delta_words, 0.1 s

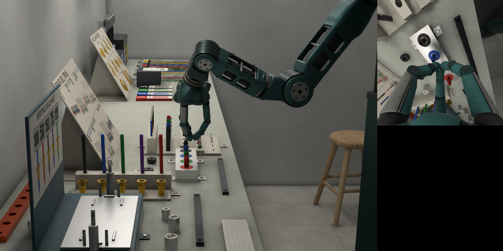R 11 465 1682, 0 100 0, 53 0 -85, 2, tips 0 -9 152, 9 5 152, -7 4 152. Base. Camera 564, 0 25 97, 100 -1 0

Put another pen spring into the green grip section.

R left 11 down 3 near 31 tipaway 0 close 2t500504498i496497498m504498499 B500500500
